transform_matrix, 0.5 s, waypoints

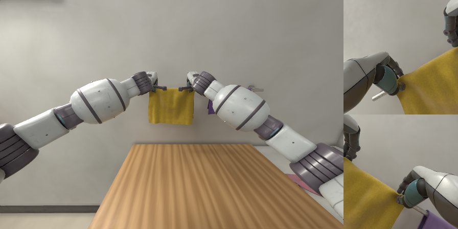R 1033 -114 628, 79 0 -61, 61 2 79, 9, tips 21 45 153, 29 73 155, 6 75 155. L 1036 110 626, 79 0 -62, -62 0 -79, 14, tips 22 -42 153, 30 -76 155, 5 -77 155. Base. Head 0 18. Camera 244 0 709, 95 0 -31, 0 -100 0
right matrix: -0.012 0.607 0.795 1.033 1.000 0.018 0.001 -0.114 -0.014 0.795 -0.607 0.628; gripper: 0.009; thumb: 0.021 0.045 0.153; index: 0.029 0.073 0.155; middle: 0.006 0.075 0.155
left matrix: 0.000 -0.619 0.785 1.036 -1.000 -0.001 -0.001 0.110 0.001 -0.785 -0.619 0.626; gripper: 0.014; thumb: 0.022 -0.042 0.153; index: 0.030 -0.076 0.155; middle: 0.005 -0.077 0.155
base: 0.000 0.000 0.000
head: 0.001 0.314

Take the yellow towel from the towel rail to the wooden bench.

right matrix: -0.011 0.610 0.792 1.033 1.000 0.019 0.000 -0.115 -0.015 0.792 -0.611 0.627; gripper: 0.000; thumb: 0.022 0.052 0.151; index: 0.029 0.067 0.153; middle: 0.006 0.073 0.153
left matrix: 0.001 -0.624 0.782 1.034 -1.000 -0.001 0.000 0.110 0.001 -0.782 -0.624 0.625; gripper: 0.001; thumb: 0.022 -0.049 0.151; index: 0.030 -0.070 0.153; middle: 0.006 -0.073 0.154
